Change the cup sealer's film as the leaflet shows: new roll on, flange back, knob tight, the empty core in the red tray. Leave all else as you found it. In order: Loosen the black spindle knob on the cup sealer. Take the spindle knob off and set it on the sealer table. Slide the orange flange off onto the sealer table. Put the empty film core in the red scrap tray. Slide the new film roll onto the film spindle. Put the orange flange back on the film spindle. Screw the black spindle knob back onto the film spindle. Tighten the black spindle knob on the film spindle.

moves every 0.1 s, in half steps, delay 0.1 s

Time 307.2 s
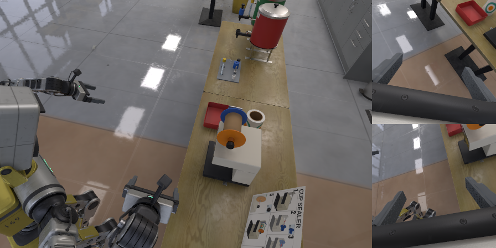C550 R489650317504566575597517480110e446663244 L402699459562564546560500420110e301687448

hold
hold
R500498500 L500498500
R500492500e500492500 L500490500e499486498
R500478500e500478500 L500478500e499472498
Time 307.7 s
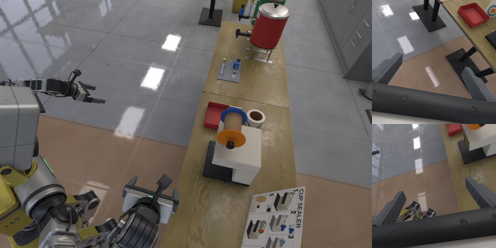C550 R489649317504566575597517480110e446663244 L402699459561564547561500421110e301687448

R500464500e500464500 L500464500e500462500
R500452500e499452503 L500454500e503456501
R500448500e499450503 L500450500e503454501
R500452500e499452503 L500452500e503454501
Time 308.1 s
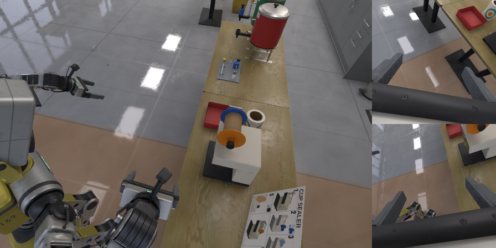C550 R489641317504566575597516480110e446655244 L402691459561564547561500421110e301680448

R500456500e500458500 L500456500e500458500
R500460500e500460500 L500458500e500458500
R500460500e500460500 L500460500e500460500
R500462500e500462500 L500462500e500462500
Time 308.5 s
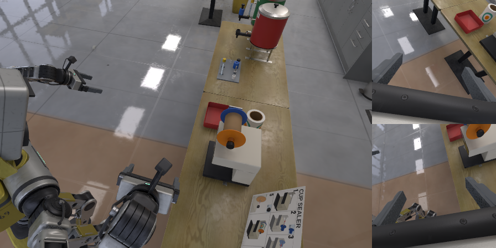C550 R489631317504566575597517480110e446646244 L402681459561564547561500421110e301671448

R500460500e500460500 L500462500e500462500
R500462500e500462500 L500462500e500460500
R500464500e500464500 L500462500e500462500
R500466500e502466499 L500466500e500464500
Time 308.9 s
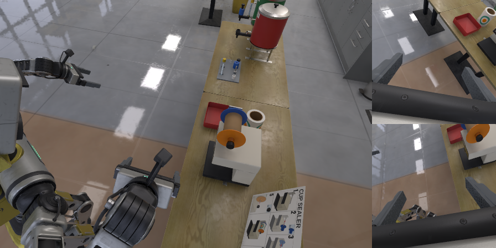C550 R489623317504566575597517480110e445637244 L402673459561564547561500421110e301662448

R500474500e502472495 L500474500e497466499
R500488500e502486495 L500488500e497478499
hold
hold
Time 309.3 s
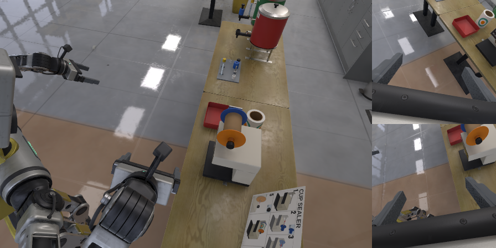C550 R489619317504566575597517480110e446632243 L402669459561564547561500421110e301656448

hold
R500498500
hold
B504500502
B513500506
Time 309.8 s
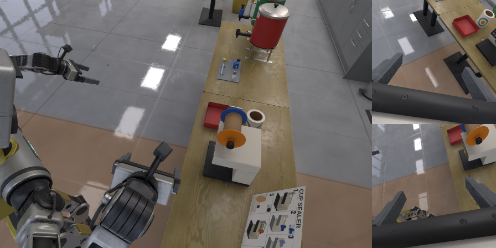C550 R489619317504566575597517480110e446632244 L402669459561564547561500421110e301656448

B523500510
B533500514
B542501518
B549501522
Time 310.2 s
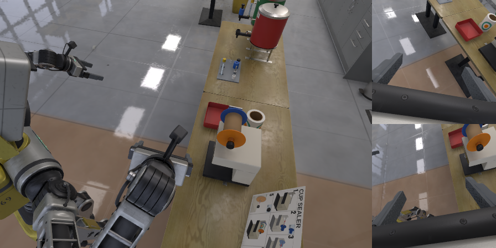C550 R497618329502566575597516483110e454632252 L405669468560564549564500423110e304656453

B556501525
R502500504 L499500503 B562502527
B566502529
B568502531
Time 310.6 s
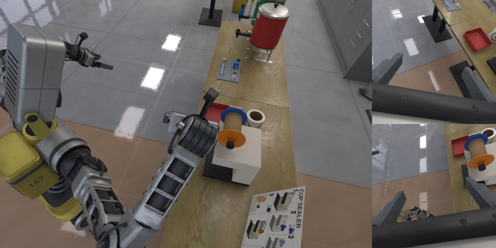C550 R514619358496566575598517491110e476632276 L411668489556564553569500428110e311656465

B569502531
B569502531
B568502530
B565502529
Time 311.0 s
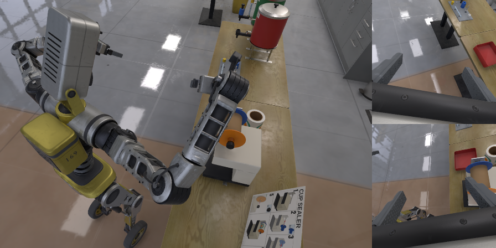C550 R530619394489566574599517500110e500631309 L416669515550564558576500435110e319656482

B561502527
L499500498 B555501525
B547501521
B539500518
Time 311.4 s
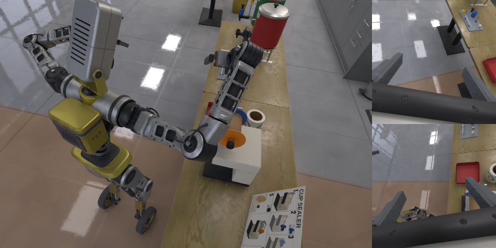C550 R542619426483567573598517508110e519631340 L419669538546564562581500441110e324656497

R498498494 L501498497 B531500514
B521500510
B511500505
B503500500
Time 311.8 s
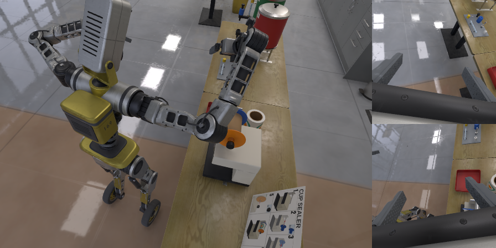C550 R547619441480567572598517511110e529632356 L420669549543564564583500444110e327656506

B501500493
B502500486
B504500479
R503502501 B505500471
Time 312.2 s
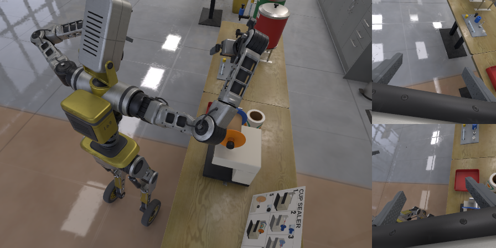C550 R548618438483566573598516509110e528632355 L423669549545564562581500442110e329656508

B506500464
B507500458
L502500499 B508500452
R500500500 B509500446
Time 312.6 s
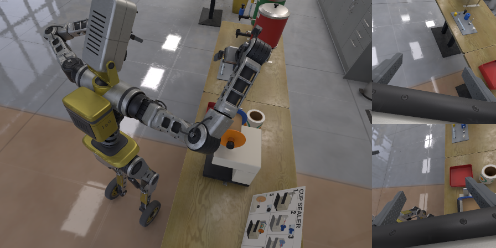C550 R551619426491566574599517498110e523632347 L440669550552564557574500433110e340656519

L502500499 B510499440
R499500498 B511499435
B511499430
B512499426
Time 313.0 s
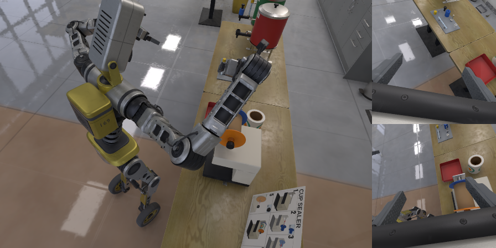C550 R553619406504566575596517480110e511632334 L467669548561564547561500421110e362656535

B512499423
L502500499 B513499420
B513499417
R499500498 B514499416
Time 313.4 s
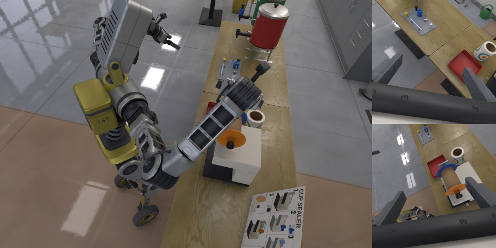C550 R550619380522566572589517458110e494632320 L499669539570564531541500409110e394656550

B514499415
B514499414
B513499414
B513499415
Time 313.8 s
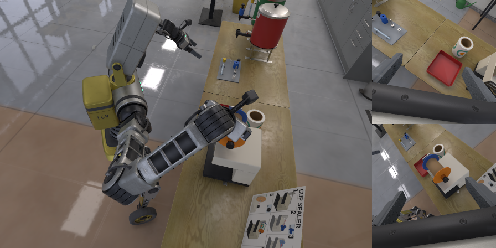C550 R540619353539566564576517437110e471632310 L531669520576564512516500401110e433656558

R500500500 B513499417
B513499419
B513499422
B512499426
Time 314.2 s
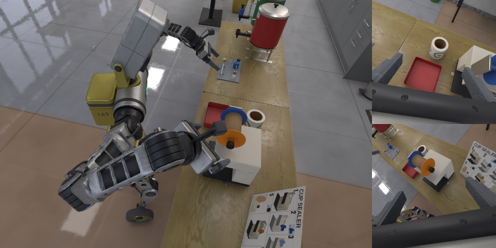C550 R525619331553566552558517420110e446632306 L557669495577564493492500400110e470656555

B511500430
B511500434
B510499438
B509499444
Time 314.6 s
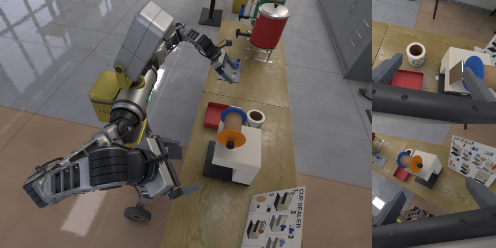C550 R508618316563566540540517410110e425632307 L573669469574564478472500404110e502656546

L498500501 B508500450
R501500502 B507500456
B506500463
B505500470
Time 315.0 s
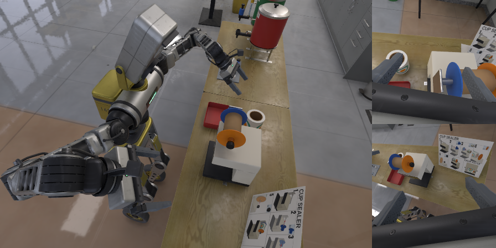C550 R494619307568566531527517405110e410632311 L580669450570564467458500409110e522656535

B504500477
B502500484
R503500501 L499500503 B501500492
L499498503
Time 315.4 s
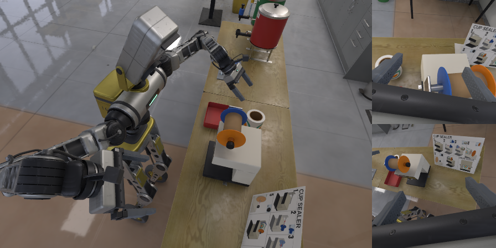C550 R488619304570566527521517404110e404632314 L583669441568564463452500412110e532656529

hold
hold
L500500500
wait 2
R507510506510504502500
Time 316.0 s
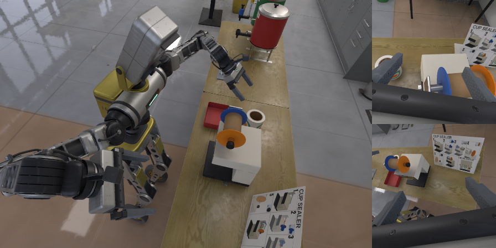C550 R489619304570566527521517404110e404632314 L583669442568564463452500412110e532656529

R513524516521508504500
R525546528539516510500
R539564540557522517500
R549582553571526524500
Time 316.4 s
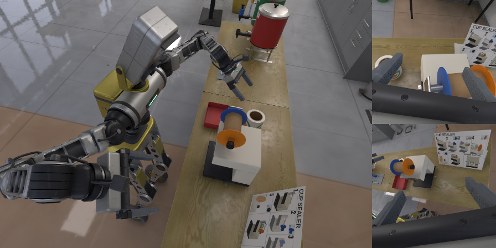C550 R492624308570564532514532406110e403635312 L583669442568564463452500412110e532656529

R554592560580526531500e499522492
R557596563584526538500
R560594564582526546500
R562592565581526553500
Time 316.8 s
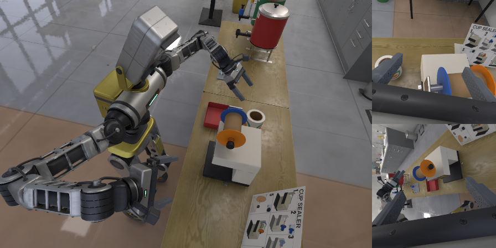C550 R503642320565554554486578439110e403640310 L583668442568564463452500412110e532656529

R561584563575524555500
R550564551557518548500e551538466
R537546536539512536500e543556469
R530534529530508531500e546586470
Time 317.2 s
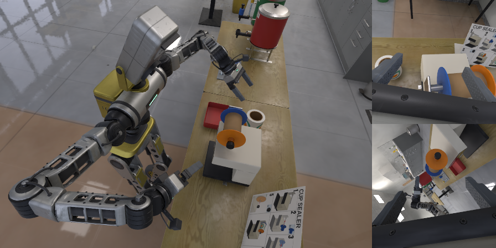C550 R515660332557543570448585490110e413645304 L583669442568564463452500412110e532656529

R527534528530508529500e556626472
R534540529534512535500e565636484
R551554548546514552500e585620495
R565572566558512571500
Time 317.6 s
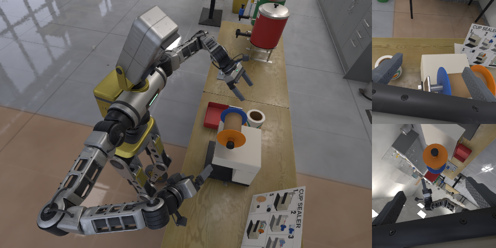C550 R522668338553538576430571513110e424668298 L583669442568564463452500412110e532656529

R572580572562510580500
R570580568560508581500
R567576567558506580500
R568572569557502578500
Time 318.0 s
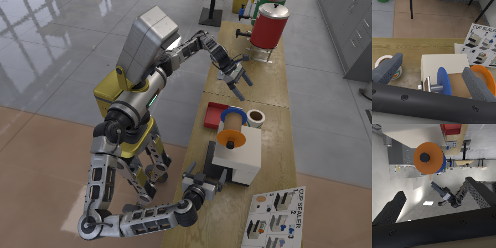C550 R537683353540527587408513538110e445687300 L583669442568564463452500412110e532656529

R568566569553496573500
R562560565548492567500
R551548559538492553500
R538534549526494537500
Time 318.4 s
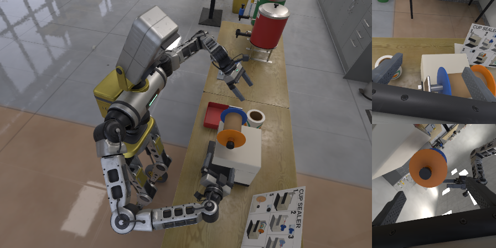C550 R551698367527508596418450528110e464699309 L583669442568564463452500412110e532656529

R522518532513496521500
R511508517506500508500
R505502507
R501500502500500500500
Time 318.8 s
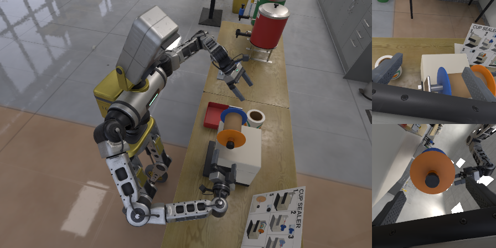C550 R557702375523500597428433517110e472703316 L583669442568564463452500412110e532656529

R500500500
hold
R502500504501500508460
R508498518506500530460
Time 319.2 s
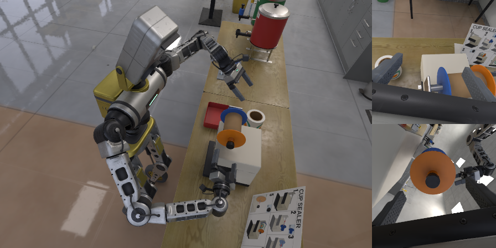C550 R557703375523500597428433517110e472703316 L583669442568564463452500412110e532656529

R516496537513500555460
R524496553516498580472
R526496556518498584500
R518498549511500552500
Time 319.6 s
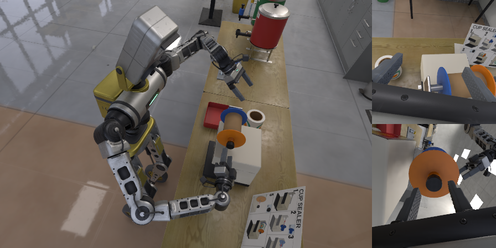C550 R560702382522500597458410510046e477701317 L583669442568564463452500412110e532656529

R510500535
R506500526
R504500520500500500500e509494501
R503500512
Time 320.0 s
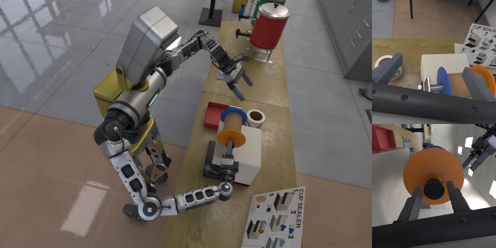C550 R563702390522500597479402505046e481700319 L583669442568564463452500412110e532656529

R502500506
hold
hold
hold
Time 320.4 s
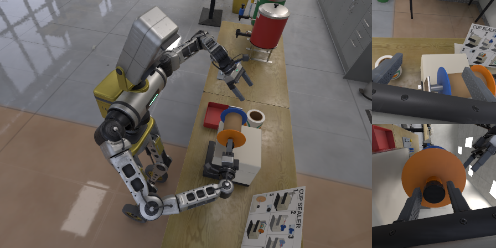C550 R564702392522500598479402505046e482699319 L583669442568564463452500412110e532656529

R499500498500500500460
R500500500500500500460
R500500500500500500490
R500500500500500500490
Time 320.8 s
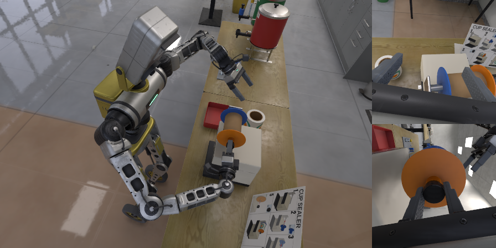C550 R564702392522500597479402505034e482699319 L583669442568564463452500412110e532656529

R500500500497500488490
R500500500490500450500
R500500500482500412500
R500500500476500393500
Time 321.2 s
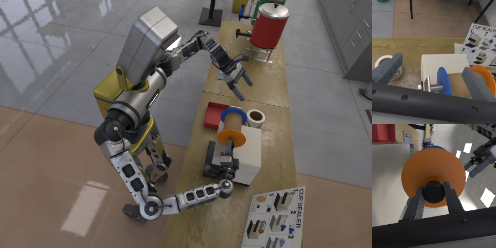C550 R564702392522500597457410510034e482700320 L583669442568564463452500412110e532656529

R500500500477500388500
R500500500477500388500
R500500500477500388500
R500500500477500388500
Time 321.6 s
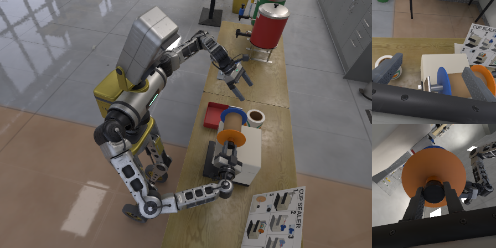C550 R564702392522500597406472521034e481705323 L583669442568564463452500412110e532656529

R500500500477500388500
R500500500477500390500
R500500500477500390500e497522523
R500500500477500388500
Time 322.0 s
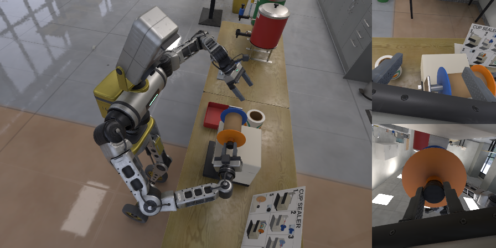C550 R564702392522500598417552519034e481709327 L583669442568564463452500412110e532656529

R500500500477500388500
R500500500477500388500
R500500500477500388500
R500500500477500388500
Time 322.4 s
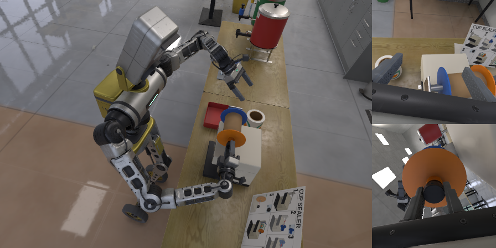C550 R564702392522500598482598504034e481713331 L583669442568564463452500412110e532656529

R500500500477500390500
R500500500477500390500
R500500500477500388500
R500500500477500388500e499512524
